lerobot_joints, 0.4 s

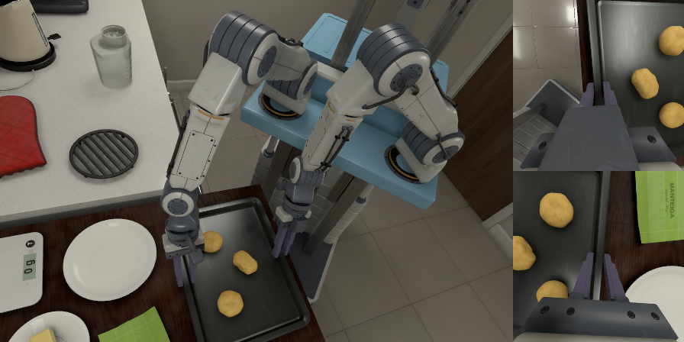R joints 7 50 108 59 19 70, 752 -177 12, 24 25 -94, 72 -69 0, 19. L joints -47 44 133 77 -21 18, 572 -8 11, 35 14 -93, 72 -67 17, 17. Torso joints 824. Camera 1000 -50 787, -63 -12 -77, -42 89 20
{"right_j1.pos": 7.3, "right_j2.pos": 50.2, "right_j3.pos": 107.7, "right_j4.pos": 59.1, "right_j5.pos": 18.8, "right_j6.pos": 70.4, "right_grip.pos": 24, "left_j1.pos": -47.5, "left_j2.pos": 44.1, "left_j3.pos": 132.5, "left_j4.pos": 77.0, "left_j5.pos": -20.9, "left_j6.pos": 18.5, "left_grip.pos": 22, "t1.pos": 824.3}

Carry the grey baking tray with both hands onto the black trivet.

{"right_j1.pos": 7.1, "right_j2.pos": 46.2, "right_j3.pos": 108.9, "right_j4.pos": 52.8, "right_j5.pos": 20.4, "right_j6.pos": 77.0, "right_grip.pos": 0, "left_j1.pos": -47.4, "left_j2.pos": 39.2, "left_j3.pos": 133.3, "left_j4.pos": 87.1, "left_j5.pos": -20.5, "left_j6.pos": 7.4, "left_grip.pos": 1, "t1.pos": 824.5}
